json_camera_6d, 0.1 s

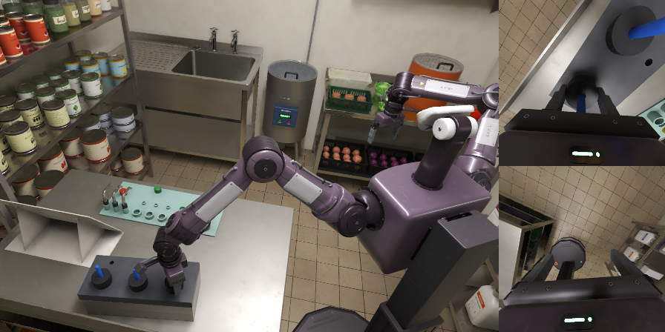R 567 -118 1395, -6 78 63, 94 -16 29, 110. L -237 368 1032, -5 78 63, -47 -57 67, 56. Base. Camera 1109, 6 -77 -63
{"right": {"position": [0.567, -0.118, 1.395], "rotation": [-0.325, -0.610, 0.723, 0.944, -0.164, 0.286], "gripper": 0.110}, "left": {"position": [-0.237, 0.368, 1.032], "rotation": [-0.880, 0.260, -0.399, -0.473, -0.572, 0.670], "gripper": 0.056}, "base": [0.000, 0.000, 0.000]}

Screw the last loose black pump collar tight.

{"right": {"position": [0.567, -0.119, 1.396], "rotation": [-0.325, -0.610, 0.722, 0.944, -0.165, 0.286], "gripper": 0.110}, "left": {"position": [-0.237, 0.368, 1.033], "rotation": [-0.883, 0.251, -0.396, -0.465, -0.577, 0.671], "gripper": 0.069}, "base": [0.000, 0.000, -0.001]}
